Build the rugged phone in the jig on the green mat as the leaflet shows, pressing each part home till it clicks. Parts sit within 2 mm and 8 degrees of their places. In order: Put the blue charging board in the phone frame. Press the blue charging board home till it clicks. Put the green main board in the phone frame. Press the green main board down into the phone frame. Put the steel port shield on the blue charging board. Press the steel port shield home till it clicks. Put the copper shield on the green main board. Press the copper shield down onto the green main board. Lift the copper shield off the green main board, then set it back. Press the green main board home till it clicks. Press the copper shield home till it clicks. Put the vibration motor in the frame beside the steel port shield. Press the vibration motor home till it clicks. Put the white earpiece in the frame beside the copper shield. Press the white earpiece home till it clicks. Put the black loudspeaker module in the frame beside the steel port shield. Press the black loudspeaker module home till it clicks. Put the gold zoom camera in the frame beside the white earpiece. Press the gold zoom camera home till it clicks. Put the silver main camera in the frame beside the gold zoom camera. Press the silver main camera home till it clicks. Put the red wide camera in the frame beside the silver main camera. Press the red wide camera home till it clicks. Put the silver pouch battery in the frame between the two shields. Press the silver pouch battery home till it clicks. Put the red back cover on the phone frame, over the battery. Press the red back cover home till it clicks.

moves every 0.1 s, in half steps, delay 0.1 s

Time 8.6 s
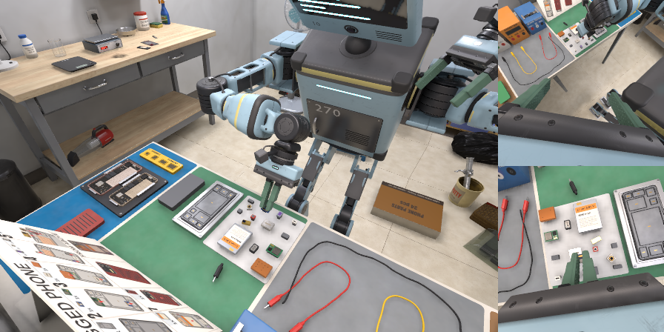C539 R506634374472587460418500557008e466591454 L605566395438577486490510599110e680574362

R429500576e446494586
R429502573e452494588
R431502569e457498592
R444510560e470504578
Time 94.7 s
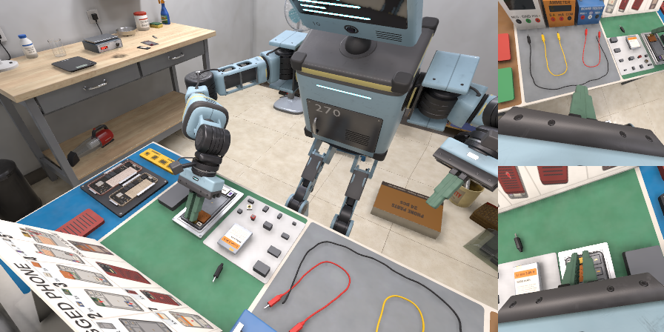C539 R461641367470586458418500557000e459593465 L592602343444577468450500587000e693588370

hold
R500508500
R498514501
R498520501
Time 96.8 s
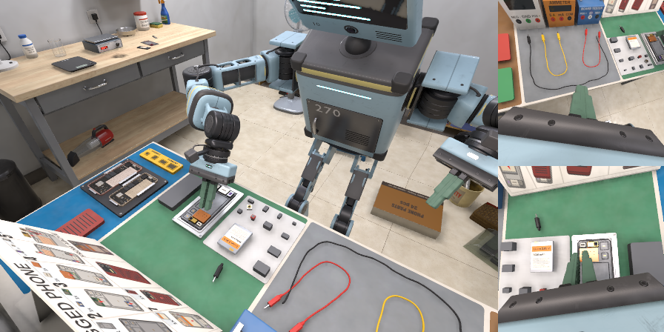C539 R474635372481586453407500537021e457590470 L592602343444577468450500587000e693588370

R577502526502464499500
R575502525500464500500
R566502524502464499500
R557506521502468499500
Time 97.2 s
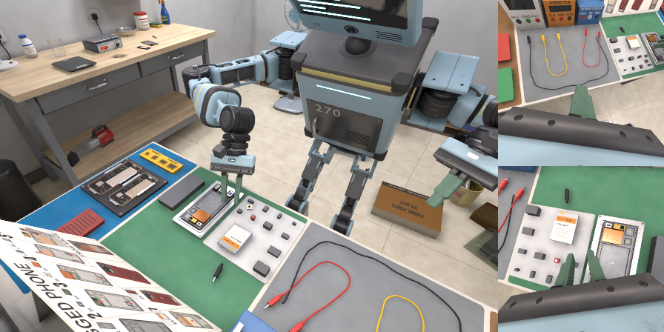C539 R490635378494586450401500511024e456591472 L592602343444577468450500587000e693588370

R547514518502478499500
R540524515502488499500e500504500
R530528511
R519526506
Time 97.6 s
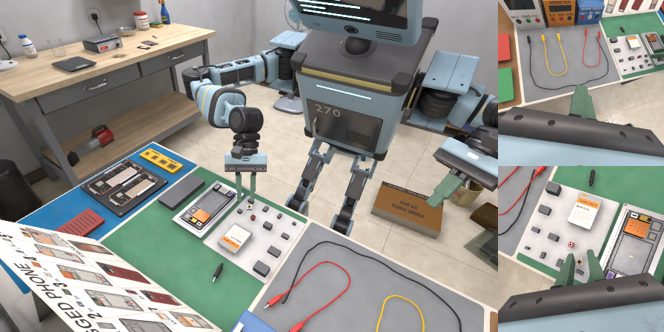C539 R499639381500587450400500500024e456592472 L592602343444577468450500587000e693588370

R510518503
hold
R500500500
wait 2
R500506500
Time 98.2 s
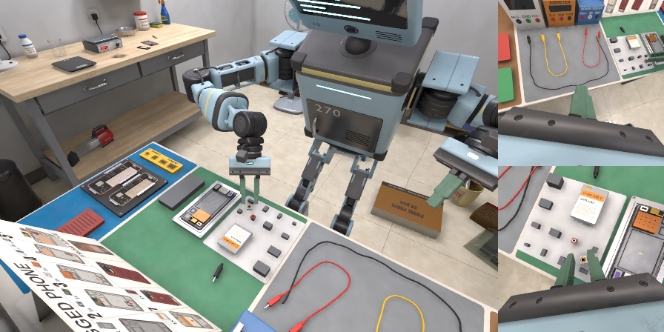C539 R500641381500587450400500500024e456594472 L592602343444577468450500587000e693588370

R500514500
R500518500
R500518500
R500516500
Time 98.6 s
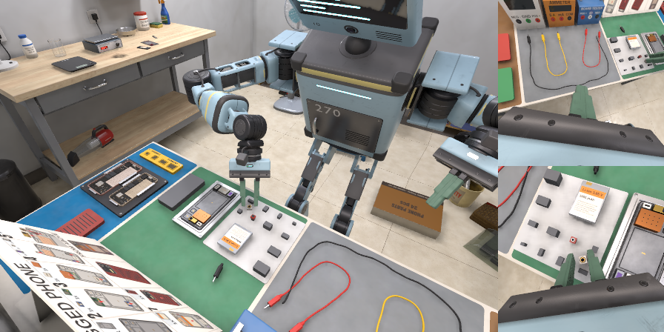C539 R500645381500587450400500500024e456595472 L592602343444577468450500587000e693588370

R500514500
hold
hold
R500500500
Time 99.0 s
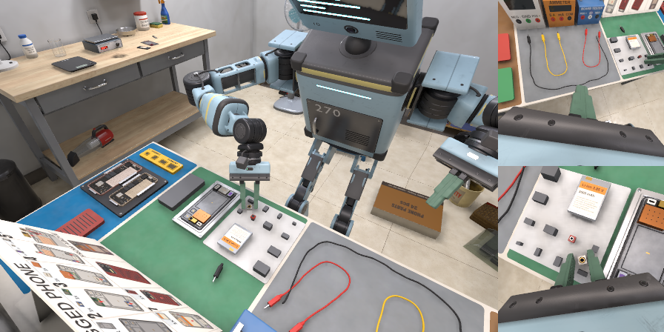C539 R500646381500587450400500500024e456596472 L592602343444577468450500587000e693588370

R500500500500500500489
hold
hold
R500500500500500500496
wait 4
R500488500
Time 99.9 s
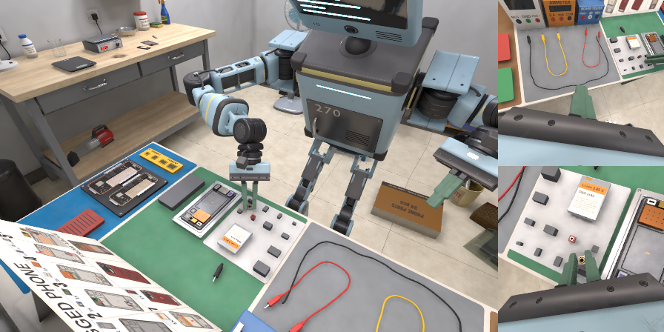C539 R500646381500587450400500500015e456596472 L592602343444577468450500587000e693588370

R500474500
R497458500
R494452499
R483460497500508500500
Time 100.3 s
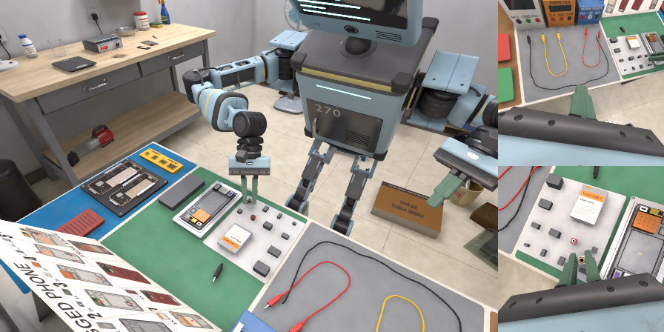C539 R499639381500587450400500500015e456593472 L592602343444577468450500587000e693588370

R469474495500516500500
R448486493500524500500
R433494489500530500500e496490508
R426500489500534500500e498490504
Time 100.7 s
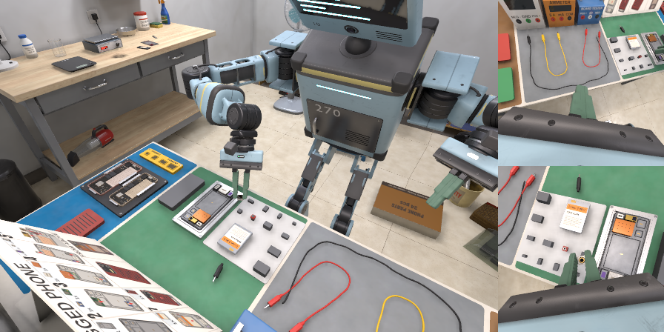C539 R489635380492587451401501517015e455591473 L592602343444577468450500587000e693588370

R423500489498536501500
R423500489498536501500
R424500490500534500500
R430500491501532502500
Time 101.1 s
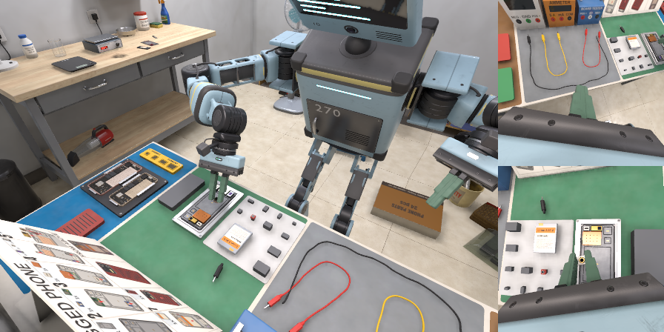C539 R473635377480587454409501542015e455590474 L592602343444577468450500587000e693588370

R437502491501530502500
R450506492500524500500
R458512496500516500500
R468518496
